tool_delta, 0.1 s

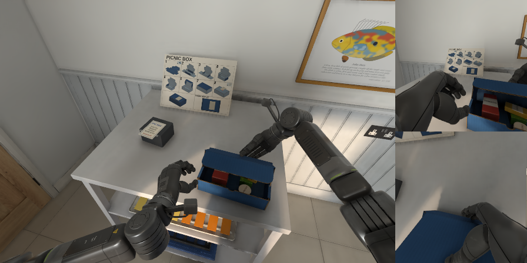R 172 525 484, -76 57 -31, 24 69 68, 96, tips 15 -9 123, 21 106 124, 4 107 125, -13 107 122, -28 104 102. L -15 472 342, 54 66 52, 32 42 -85, 22, tips 15 -28 124, 21 -65 125, 4 -66 125, -13 -66 122, -28 -68 109. Base. Head 6 41. Camera 1491, 0 65 76, 100 0 0

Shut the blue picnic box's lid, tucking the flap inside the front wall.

R500501501499500500500t497501500i500500500m500500500r500500500l500501500 L538515494498496525501t500501500i500500500m500500500r500500500l500500500 B500500500 E499500
